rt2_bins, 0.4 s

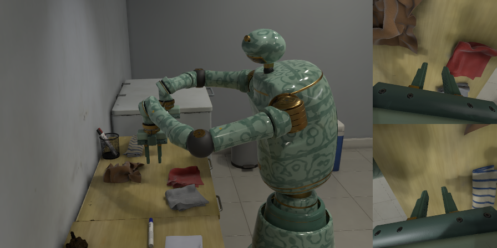R 533 -180 860, -1 -1 -100, 100 -1 -1, 30. L 587 75 845, -1 0 -100, -100 0 1, 33. Base. Camera 497 1508 1482, -3 -94 -33, -100 4 -3

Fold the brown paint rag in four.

0 156 153 118 128 128 128 186 144 128 122 128 128 128 178 128 128 128
